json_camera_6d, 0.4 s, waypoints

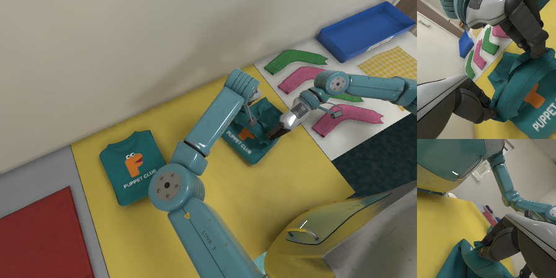R 213 -9 653, -37 50 78, -69 41 -59, 2, tips 13 36 125, 17 53 126, 4 53 126. L 112 -114 696, -27 29 92, -75 54 -39, 0, tips 14 -34 125, 21 -49 125, 5 -49 125. Base. Camera 722, 0 -38 -92
{"right": {"position": [0.213, -0.009, 0.653], "rotation": [0.618, 0.762, -0.192, -0.691, 0.411, -0.595], "gripper": 0.002, "thumb": [0.013, 0.036, 0.125], "index": [0.017, 0.053, 0.126], "middle": [0.004, 0.053, 0.126]}, "left": {"position": [0.112, -0.114, 0.696], "rotation": [0.607, 0.792, -0.069, -0.746, 0.538, -0.392], "gripper": 0.000, "thumb": [0.014, -0.034, 0.125], "index": [0.021, -0.049, 0.125], "middle": [0.005, -0.049, 0.125]}, "base": [0.000, 0.000, 0.000]}

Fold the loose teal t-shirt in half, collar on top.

{"right": {"position": [0.225, -0.016, 0.664], "rotation": [0.617, 0.762, -0.196, -0.684, 0.396, -0.613], "gripper": 0.000, "thumb": [0.018, 0.061, 0.116], "index": [0.019, 0.036, 0.119], "middle": [0.005, 0.044, 0.121]}, "left": {"position": [0.124, -0.121, 0.708], "rotation": [0.598, 0.799, -0.065, -0.748, 0.527, -0.403], "gripper": 0.000, "thumb": [0.018, -0.059, 0.116], "index": [0.019, -0.036, 0.119], "middle": [0.005, -0.044, 0.122]}, "base": [0.000, 0.000, 0.000]}
